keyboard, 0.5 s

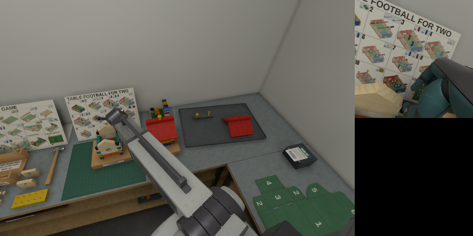R -365 741 657, -28 96 3, -2 -3 100, 11, tips 15 27 122, 15 68 123, 6 36 87, -9 32 78, -18 32 70. Base. Head -36 46. Camera 912, 0 72 69, 100 0 0

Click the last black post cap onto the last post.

> f8 w6 i1 l3 x1
